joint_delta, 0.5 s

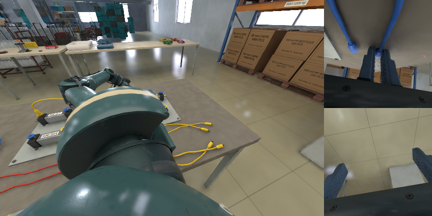R joints 114 93 -71 109 -82 112 -162, 335 -472 266, 34 0 -94, 0 100 0, 110. L joints 101 121 -109 52 136 -65 -79, 146 794 16, 70 5 -71, -6 100 0, 11. Torso joints 259. Base. Head 68 39. Camera 62 79 418, 29 72 -63, 93 -38 0

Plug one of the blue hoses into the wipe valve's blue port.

R503495503495501506500500 L335518676551493453584489 T496 B500500500 E499500
